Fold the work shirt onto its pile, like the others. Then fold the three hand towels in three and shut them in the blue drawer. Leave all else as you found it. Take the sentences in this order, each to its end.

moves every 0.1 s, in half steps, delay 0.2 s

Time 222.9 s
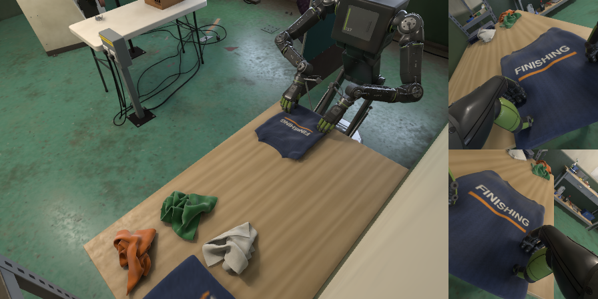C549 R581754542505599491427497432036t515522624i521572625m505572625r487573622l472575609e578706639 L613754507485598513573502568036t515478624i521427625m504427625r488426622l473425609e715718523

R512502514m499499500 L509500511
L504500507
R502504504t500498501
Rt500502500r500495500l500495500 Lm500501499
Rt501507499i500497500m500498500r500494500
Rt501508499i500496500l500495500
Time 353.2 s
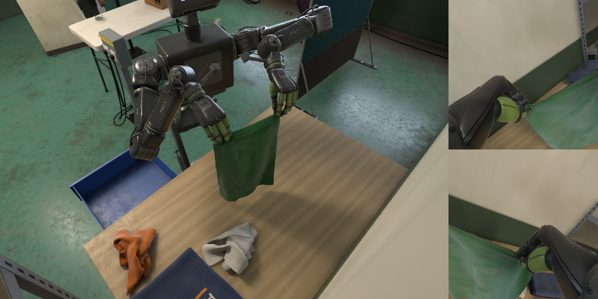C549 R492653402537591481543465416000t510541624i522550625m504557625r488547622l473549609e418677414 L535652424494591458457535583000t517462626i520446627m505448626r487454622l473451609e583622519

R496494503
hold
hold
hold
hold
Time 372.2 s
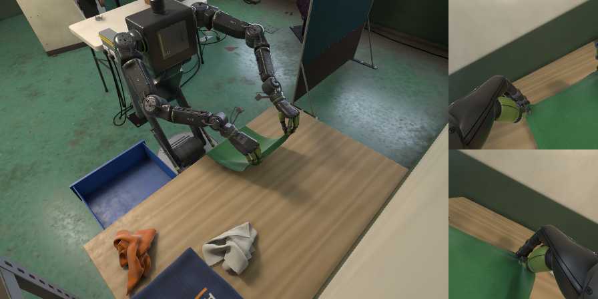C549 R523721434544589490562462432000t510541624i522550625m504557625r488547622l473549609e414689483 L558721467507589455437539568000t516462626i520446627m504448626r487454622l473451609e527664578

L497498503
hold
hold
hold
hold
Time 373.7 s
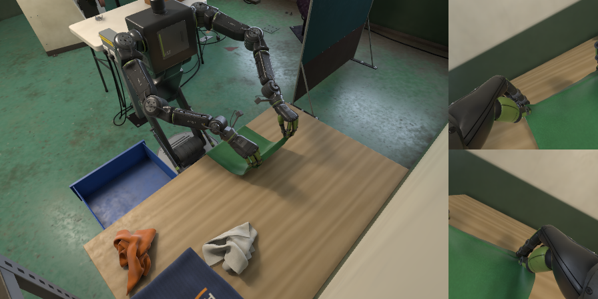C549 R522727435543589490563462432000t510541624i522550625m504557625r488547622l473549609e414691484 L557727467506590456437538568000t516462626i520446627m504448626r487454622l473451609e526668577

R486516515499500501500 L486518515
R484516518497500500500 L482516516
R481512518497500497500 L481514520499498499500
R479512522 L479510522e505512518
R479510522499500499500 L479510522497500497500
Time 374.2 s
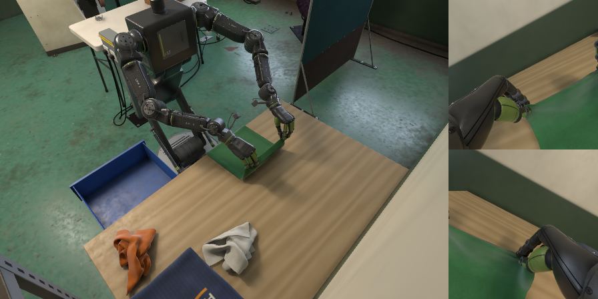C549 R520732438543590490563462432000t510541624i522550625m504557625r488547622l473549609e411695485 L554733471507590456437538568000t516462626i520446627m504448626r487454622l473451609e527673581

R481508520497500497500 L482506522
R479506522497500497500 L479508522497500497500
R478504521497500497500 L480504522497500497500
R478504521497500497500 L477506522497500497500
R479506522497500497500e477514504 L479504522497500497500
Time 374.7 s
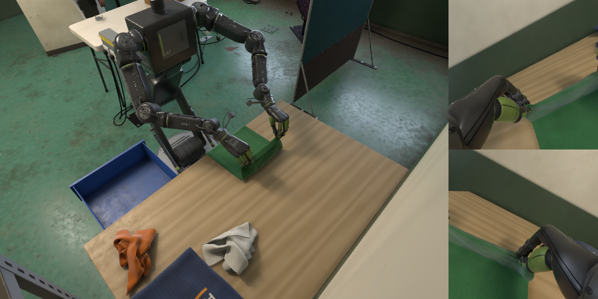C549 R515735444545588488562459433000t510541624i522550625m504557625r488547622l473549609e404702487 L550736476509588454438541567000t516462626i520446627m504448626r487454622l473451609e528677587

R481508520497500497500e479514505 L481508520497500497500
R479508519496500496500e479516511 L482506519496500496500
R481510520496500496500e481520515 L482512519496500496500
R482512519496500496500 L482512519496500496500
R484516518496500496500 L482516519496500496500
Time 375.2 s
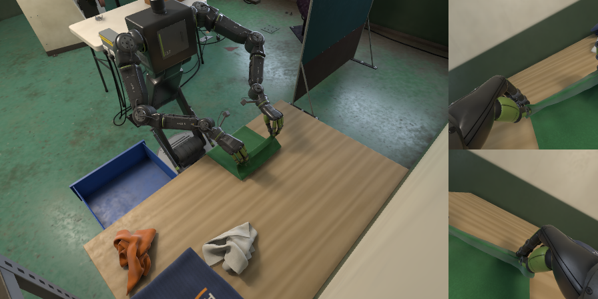C549 R510738449548587485561455435000t510541624i522550625m504557625r488547622l473549609e397707489 L545738481512586451439545565000t516462626i520446627m504448627r487454622l473451609e529682594

R482516516494500495500 L484516518494500495500
R482518516494500495500 L484516518494500495500
R484518518496500496500 L484518518496500496500
R485518516496500496500 L485518516496500496500
R485520516496500496500 L485518516496500496500e492518509
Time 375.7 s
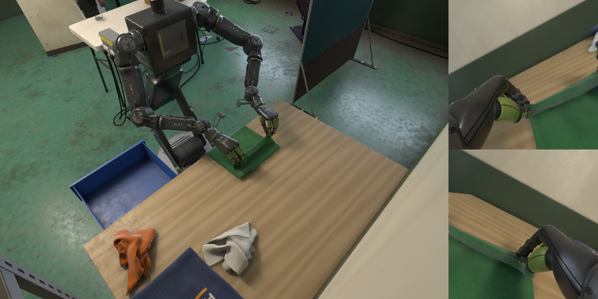C549 R506743453551584481559450437000t510541624i522550625m504557625r488547622l473549609e391713494 L541743486515584447441550563000t516462626i520446627m504448627r487454622l473451609e528689599

R486520515496500496500 L486518515496500496500e492516509
R486520515496500496500 L488520513496500496500e490518507
R486520512497500497500 L488520513497500497500
R488518510497500497500 L489518512497500497500
R492514509497500497500 L492514509497500497500
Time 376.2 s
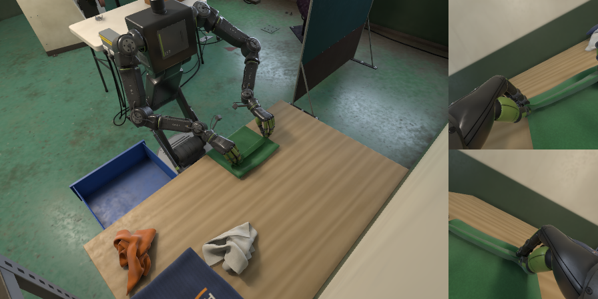C549 R502748457554581478557445439000t510541624i522550625m504557625r488547622l473549609e388719501 L537748489518581444443555561000t516462626i520445627m504448627r487454622l473451609e525694602

R493510507 L493510507
L496504504
R497500500
hold
hold
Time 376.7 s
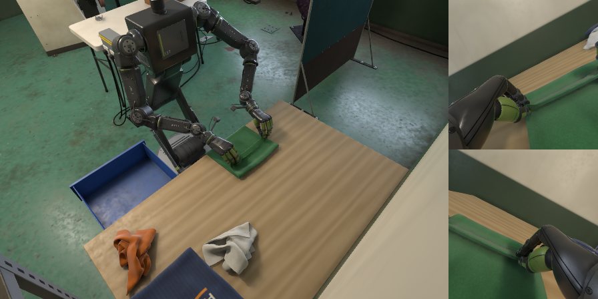C549 R501752458555580477556444439000t510541624i522550625m504557625r488547622l473549609e386721505 L536752491519580443444556560000t516462626i520445627m504448627r487454622l473451609e523697604

R497496503503500503500 L497498503503500503500
R496496504509500508500 L496498504509500508500
R492496506515500514500 L493498507515500514500
R490498507519500518500t507519493i498487495 L490498507520500519500
R490500507522500521500 L489498506522502521500
R492498506523500522500t507522491i498486494m500495498 L492498506522502521500t501478492i500517494
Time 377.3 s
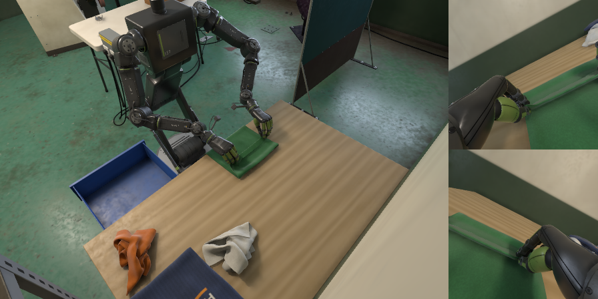C549 R500751459551584482559451436000t510541624i522550625m504557625r488547622l473549609e386719501 L535752492514584448441549563000t516462626i520446627m504448627r487454622l473451609e525694603

R493500507523498522500t508525489i498484493m500494497e517464458 L493502507525500520500t500479492i500516494
R495502506522498520500t507518494i499487495m500496498e520466464 L495502506525500520500
R494502503518500516500t507517494i499488495 L494502503518500516500
R494502503513500512500m501497499 L496502502512500511500t500478492
Rt507518494i499487495m501496499 L497500503507500507500
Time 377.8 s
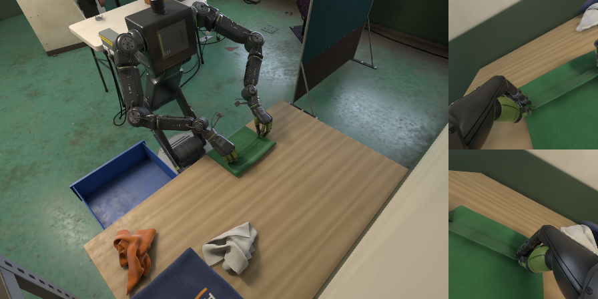C549 R498752461534594500566476429000t510541624i522550626m504557625r488547622l473549609e389710491 L533753494497594467434523572000t517463626i524447626m504448626r487454622l473451609e530683598

Rt508521491i500485493m501495498 Lt500476491i496515494
Rt509525490i500483493m500494498 Lt501473489i496517493m500508496
Rt509528487i499481491m500493497 Lt501470487i496519492
Rt509530486i499479491m500492497 Lt502467485i497521491m501509495
Rt510533483i499478489m501491496 Lt503464483i496522490m501510495
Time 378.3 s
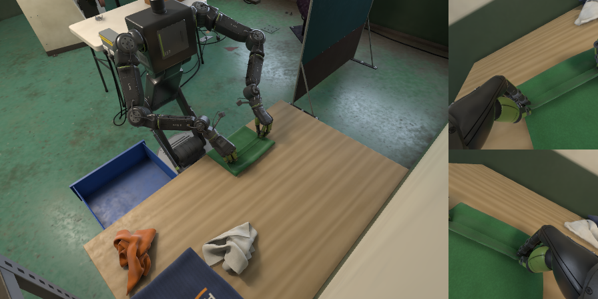C549 R497753462529596506567484428000t509542624i520551626m504558625r488547622l473549609e390709489 L532753494492596472433515573000t516463626i522447626m504448626r487454622l473451609e530680596

Rt510533483 Lt503461480i496523489m501511494
R499502501501500501500t509529486i498483492m500493497r500501500l499501501 L497500503t503465483i497520491m501509495r500498500l499499500
R497504503504502504500t507513494i499497498m500498499r499507500l499506501 L497502506503498503500t501481492i498508496m501500498r500492500l498493501e501490490
R496504504504502504500t506494500i499510500m500505500r499514500l499514501 L497502506504498504500t499501498i499493500m500490500r499486501l499487501e501488490
R496504504504500504500t505487501i499514500m500507501r500512500l500515500 L497500503504500504500t499509499i500489500m499489500r500488500l500486500
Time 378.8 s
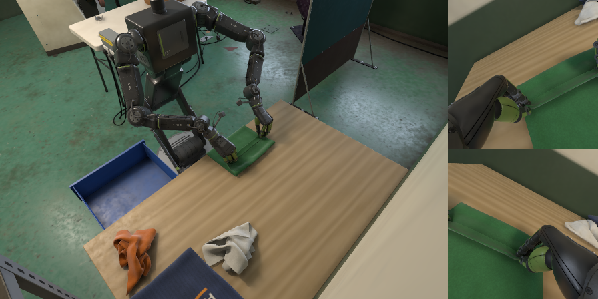C549 R497753462528596506568485428000t510542624i522549625m504557625r488548622l472549609e390708489 L532753494492596472433515573000t516462626i522447626m504449626r487453622l473451609e530680596

R494502503504500504500t507485502i499515500m500506501r501510499l500511500 L496500504504500504500t499511499i500486500m500488500l501490500
R494500503504500504500t503489501m499505501r501512500l501506499 L497498503504500504500t499510500i500490499m500491500r501494500l501494499
R493500504503500503500t501497500i500503500m499504501r500511501 L493498504t500503500i500495498m500496500
R490502507503500503500t499500500m499503501r500509501 L489498509503500503500i500502499m500501500
R485502513t499501500 L486498515t500497500i500501500m500501500r500502500l500502500
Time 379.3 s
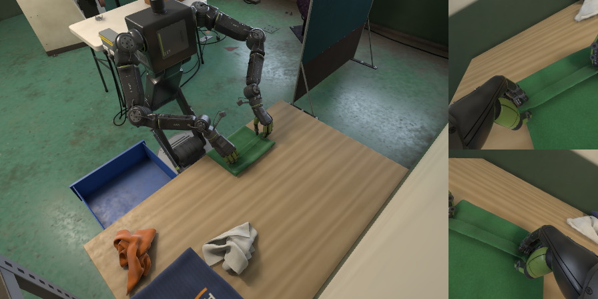C549 R496753463524596510568491427021t516529625i521565625m504564625r488562620l472566610e391707488 L532754495488596476432510573023t515471624i521433626m504435625r487439622l472435610e531678595

R481502518t499501500i500499500 L484496518t500492499i500504500l500503500
R479502522m500498500r499500501 L479498519t501487497i499506499m500502499
R478502523m500497500r499499501 L478498521t501486496i499507498m500503499
R479502522500500500500m500496500r499498501 L478496521t501492498i500504499r500501500l500501500
R480502522499500499500r500497500 L480494522497500497500t500499500i500501500r500502500l500502500
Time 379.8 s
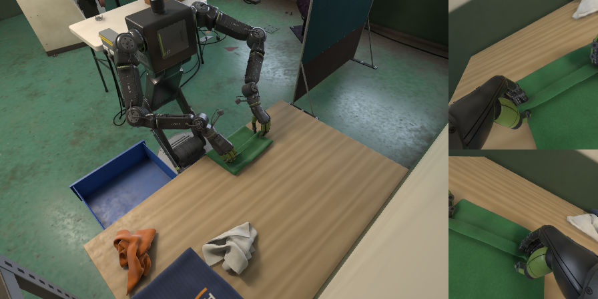C549 R493753466523597511568492427022t515529625i521565625m504568626r488570621l472567609e388708489 L528754499487597477432508573015t515465623i521436625m504435625r488438622l472436609e532678598

R478494523494500495500m500496499r500497500 L478490523494500495500t499503501i500499500
R474482528490500490500r500497500 L475482526490500490500t499504501i500499500
R473468529484500485500m501497499 L473466526484500485500t499504501r500501500l500501500e504506534
R470456532478500480500m501499500 L470456532480500481500t500503501i500499501m500500501
R467448535477500475500m500501500e444514522 L467448535475500477500t500503501m500499501
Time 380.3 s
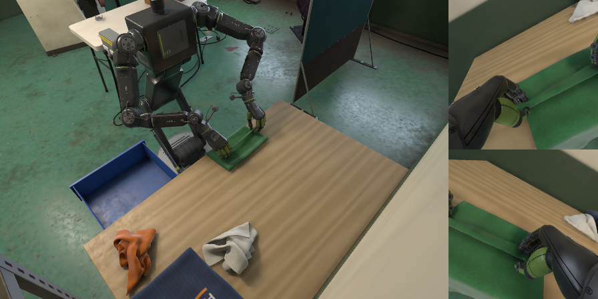C549 R487752472526596507568487427020t515529624i521564625m504564625r487566622l472567609e380711491 L523752505491596473432514572010t516462623i521438624m504437624r488440622l472438609e532681605

R466444539475500474500e443514526 L462446538474500475500
R473454532478500480500e457512525 L470456529480500481500
R486476517 L486478515490500490500
R497492503 L497494503
hold
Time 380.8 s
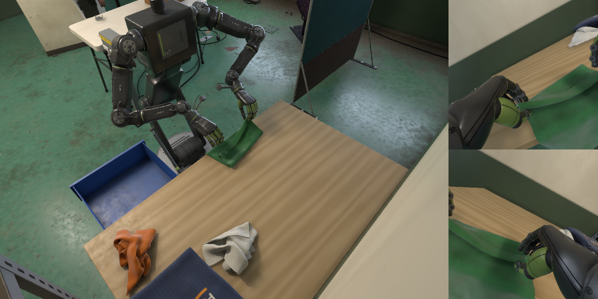C549 R480739480545589488562459433020t515529625i521564625m504564625r487565622l472567609e366715497 L515739513509588454438541566015t515466624i521436625m504436625r488441622l472439609e532684616

hold
Lt500501500
hold
hold
R499498501
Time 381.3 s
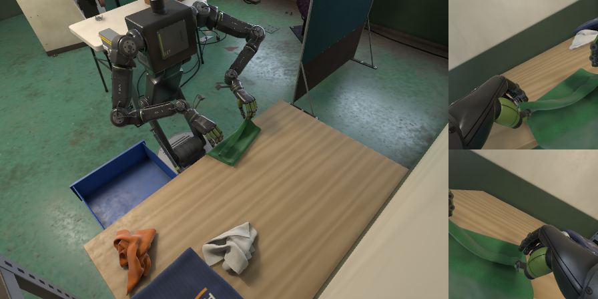C549 R480739480546588487562458433020t515529625i521564625m504564625r487565622l472567609e365715497 L515739513510588453438542566015t515466624i521436625m504436625r488441622l472439609e532684616

L497498500
hold
hold
hold
hold
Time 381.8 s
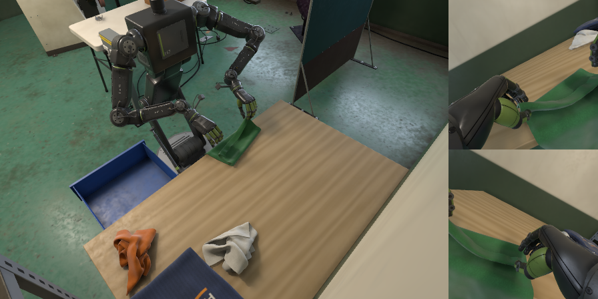C549 R480739480545588487562458433020t515529625i521564625m504564625r487565622l472567609e365715497 L515739513510588453438542566016t515467624i521436625m504436625r488441622l472439609e532684616

hold
hold
hold
hold
hold
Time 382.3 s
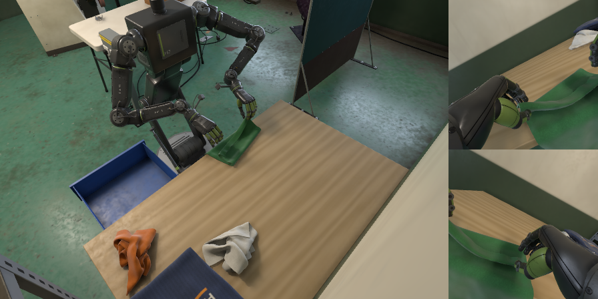C549 R480739480546588487562458433020t515529625i521564625m504564625r487565622l472567609e365715497 L515739513510588453438542566016t515467624i521436625m504436625r488441622l472439609e532684616

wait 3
Lt500498500i500501500m500501500
Lt501488497i500506498m500503499
Lt502477492i500512497m500506498
Lt504470486i500516494m500509497r500501500l500501500
Li499514495r500502500l500502500
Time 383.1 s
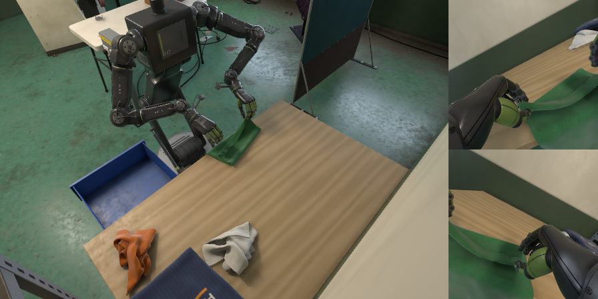C549 R480739480546588487562458433020t515529625i521564625m504564625r487565622l472567609e365715497 L515739513510588453438542566008t515462623i521439624m504438625r488441622l472439609e532684616

Lt503477488i499515494m501506497
Lm501505498r500502500l500502500
Lt504477488i499516494
hold
Li499517494m500506498r500501500l500501500
hold
Lt504477488r500501500
Lt503476488i498518493m500506497r500502500l501501500
hold
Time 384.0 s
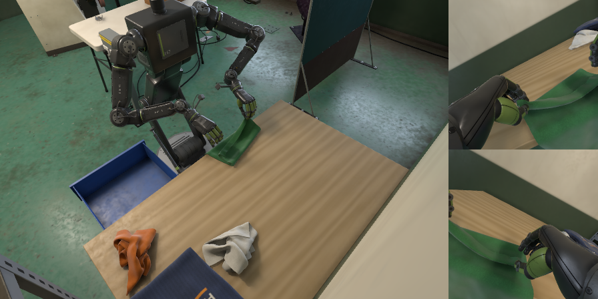C549 R480739480546588487562458433020t515529625i521564625m504564625r487565622l472567609e365715497 L515739513510588453438542566000t516455621i522440625m504443624r488445622l472443609e532684616

Lm500507497l500501500
Ll500501500
L500498500t504476487
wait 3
Rt500489500i500511500m500511500r500510500l500511500 L501494499
R499498499t500488500i500512500m500512500l500512500 L505490494
R497498497r500510499 L510488490
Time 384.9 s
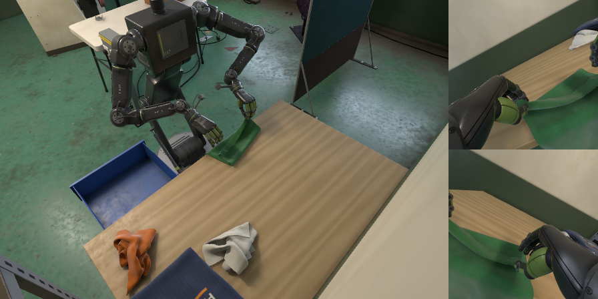C549 R480739480546588487562458433020t515529625i521564625m504564625r487565622l472567609e365715497 L515739513510588453438542566000t515455621i520439625m504443624r488446622l472444609e532684616

R497498494497502500500 L512486487501500501500
R497498494 L515482484
R498500496 L516482482501502501500
R498500493 L516482482
R498498493 L516482482501500501500
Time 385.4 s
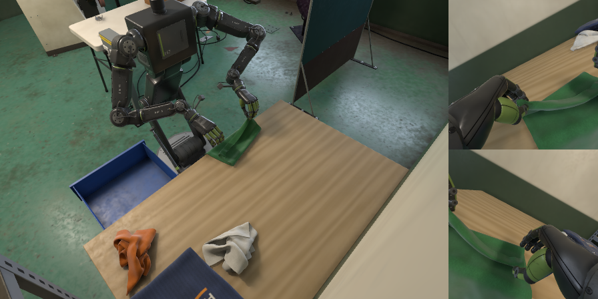C549 R480739479545588485561457433044t515518624i521576625m504576625r487577621l472579609e365715497 L518736510509588454438541566000t515455621i520439625m504443624r488446622l472444609e533682614

R497498494499500501500 L516484482
R497498494 L515484481
R497500494 L514486483501500501500e505482483
R498498493497502500500 L516486482
R497498492 L518484481501500501500
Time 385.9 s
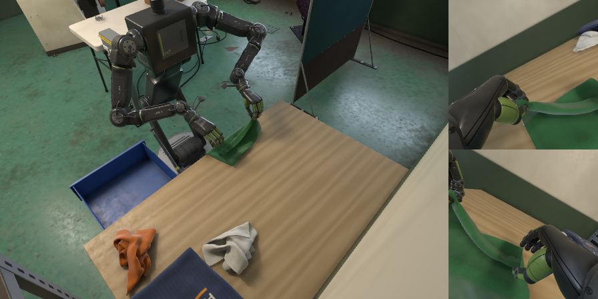C549 R479739477545588485562458434044t515517624i521576625m504576625r487577621l472579609e365715497 L522732504508589455438540567000t515455622i520439625m504443624r488446622l472444609e534679612

R496500493 L516486480501500501500
R496500493 L515486481501500501500
R497498494 L515486481501500501500
R498498493497500500500 L516486480503500503500
R497498492 L516488480
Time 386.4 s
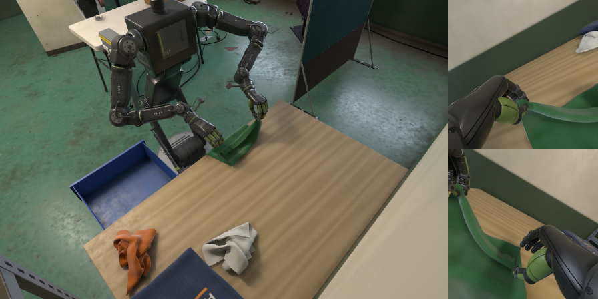C549 R479739475544588484561457434044t515517624i521576625m504576625r487577621l472579609e365714496 L527729499507590456437538568000t515455622i520439625m504443624r488446622l472444609e535676607

R496498493 L516488480501500501500
R496498493 L514490483501500501500
R497498494 L509492487
L507492490
hold
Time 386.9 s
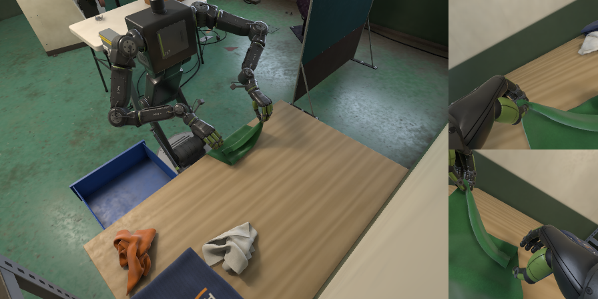C549 R478739473544588483561456434044t515517624i521576625m504576625r487577621l472579609e364714496 L532726493505591458436535569000t515455622i520439625m504443624r488446622l472444609e535673603

R499498501 L500496500500500500500
hold
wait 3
R500500500
hold
hold
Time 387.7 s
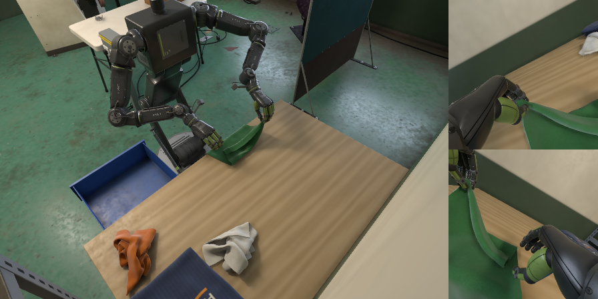C549 R478739472544588483561456434044t515517624i521576625m504576625r487577621l472579609e364713495 L533726492505591458436535569000t515455622i520439625m504443624r488446622l472444609e534673602

hold
R497502500500498506500t500505500i500499500m500499500r500498500l500498500
R494508497503496511500t501509499i500496500m500498500
R493516493509492517500t500504500i500499500m500499500
R491520492514488524500t500498500i500499500m500499500
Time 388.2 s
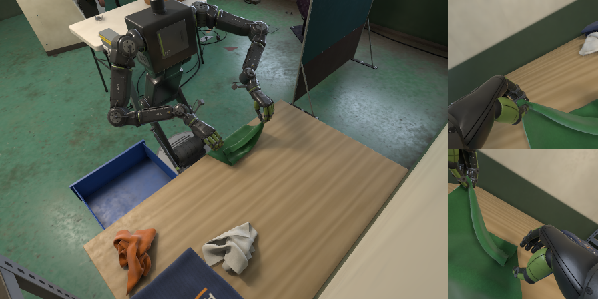C549 R478740472542589483563458435041t515520625i521576625m504576625r487576621l472578609e364713495 L532726492505591458436535569000t515455622i520439625m504443624r488446622l472444609e534673602

R490522490514486526500
R490524493514486526500
R491524495511488524500
R493524496509488522500
R496526499508490518500e523482481
